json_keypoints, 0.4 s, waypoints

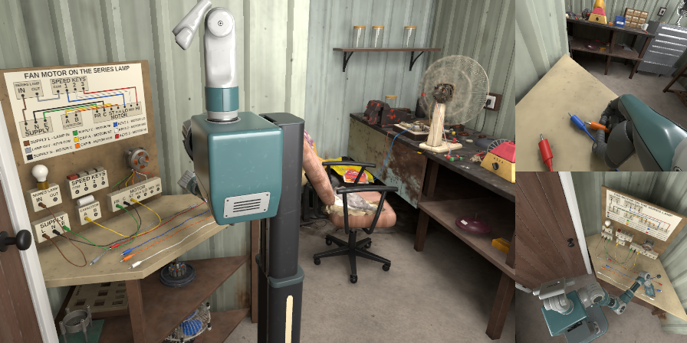R -88 -642 796, -19 -40 -90, -90 43 0, 0, tips 18 34 105, 20 56 107, 6 43 71, -10 40 63, -21 39 58. Base. Camera 248 788 1520, -31 -88 -35, -94 34 0
{"arm": {"points": [-65.3, -594.0, 903.2, -78.7, -646.4, 795.6, -96.9, -637.8, 795.5], "thumb": [17.8, 34.2, 105.3], "index": [19.7, 55.6, 107.3], "middle": [5.9, 43.0, 71.1], "ring": [-9.6, 39.9, 63.2], "little": [-20.9, 38.9, 57.6]}, "base": [0.0, 0.0, 0.000]}

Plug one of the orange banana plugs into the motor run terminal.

{"arm": {"points": [-65.6, -593.4, 902.8, -79.0, -646.0, 795.3, -97.1, -637.4, 795.2], "thumb": [18.3, 40.7, 103.3], "index": [20.3, 48.3, 104.1], "middle": [6.6, 43.1, 66.4], "ring": [-9.5, 39.9, 58.4], "little": [-19.9, 39.0, 54.6]}, "base": [0.2, -0.2, 0.000]}
